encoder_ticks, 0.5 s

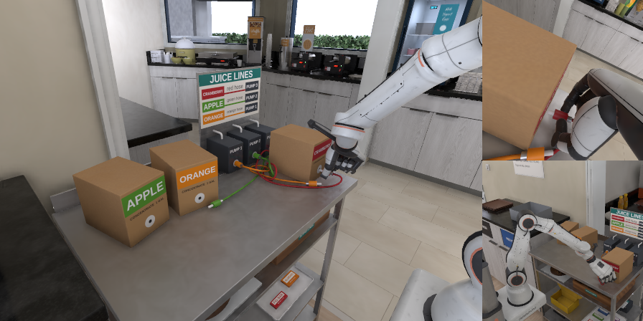R joints 29 13 122 -71 32 109, 534 -342 26, 26 1 -97, 3 -100 0, 3, tips 24 49 154, 26 82 156, 9 65 88, -14 61 79, -31 59 72. Torso joints 466. Base. Camera 172 521 504, 62 -66 -44, -72 -69 2
2376,2195,3431,1242,2415,3289,3,24,49,154,26,82,156,9,65,88,-14,61,79,-31,59,72,466,0,0,2048

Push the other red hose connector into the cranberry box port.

2391,2168,3467,1227,2400,3299,0,27,59,150,28,71,150,9,65,86,-15,62,77,-31,60,71,466,0,0,2048
